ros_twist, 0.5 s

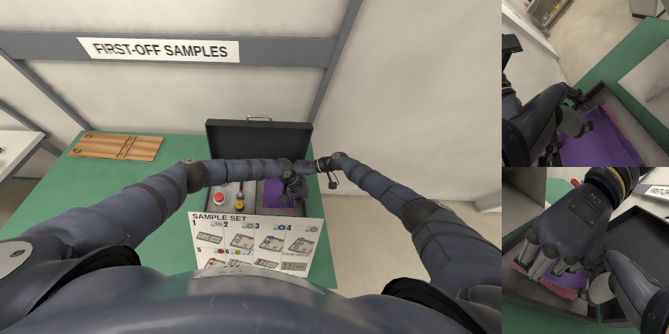R 526 -153 924, 2 21 -98, 7 98 21, 23, tips 15 27 124, 24 65 125, 6 66 125, -10 41 66, -22 39 60. L 431 -151 923, 1 12 -99, 7 99 12, 23, tips 15 -28 124, 24 -66 125, 6 -65 125, -10 -40 66, -22 -39 59. Base. Head 6 57. Camera 120 7 1638, 54 5 -84, 10 -100 0

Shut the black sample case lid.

right_twist: {linear: {x: 0.002, y: -0.032, z: 0.086}, angular: {x: 0.03, y: 0.07, z: -0.10}}
right_gripper: {position: 0.009}
right_thumb: {thumb_x: 0.000, thumb_y: 0.008, thumb_z: 0.000}
right_index: {index_x: 0.000, index_y: -0.017, index_z: 0.000}
right_middle: {middle_x: 0.000, middle_y: -0.018, middle_z: 0.000}
right_ring: {ring_x: 0.000, ring_y: 0.000, ring_z: 0.000}
right_little: {little_x: 0.000, little_y: 0.000, little_z: 0.000}
left_twist: {linear: {x: 0.006, y: 0.045, z: 0.106}, angular: {x: -0.02, y: 0.02, z: 0.06}}
left_gripper: {position: 0.009}
left_thumb: {thumb_x: 0.000, thumb_y: -0.013, thumb_z: 0.000}
left_index: {index_x: 0.000, index_y: 0.013, index_z: 0.000}
left_middle: {middle_x: 0.000, middle_y: 0.017, middle_z: 0.000}
left_ring: {ring_x: 0.000, ring_y: 0.000, ring_z: 0.000}
left_little: {little_x: 0.000, little_y: 0.000, little_z: 0.000}
cmd_vel: {linear: {x: 0.000, y: 0.000}, angular: {z: 0.000}}
head: {pan: 0.00, tilt: 0.00}
